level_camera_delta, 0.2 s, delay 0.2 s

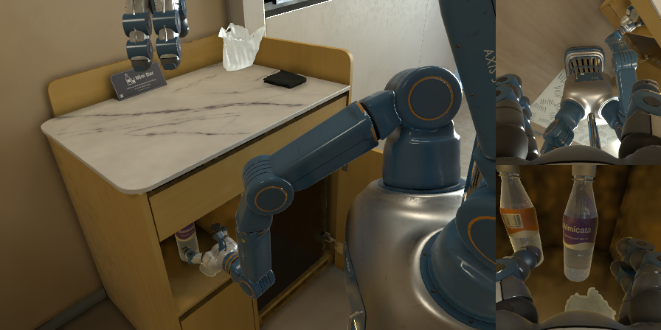R -190 758 863, -70 1 72, 72 0 70, 81, tips 0 -53 116, 15 51 118, -15 51 118. L -102 98 478, 0 100 0, 3 0 100, 115, tips 0 72 116, 15 -71 117, -15 -71 117. Camera 1247, -4 51 86, 100 8 0

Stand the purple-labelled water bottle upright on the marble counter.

R473501531500500500501t500500500i500500500m500500500 L500500500
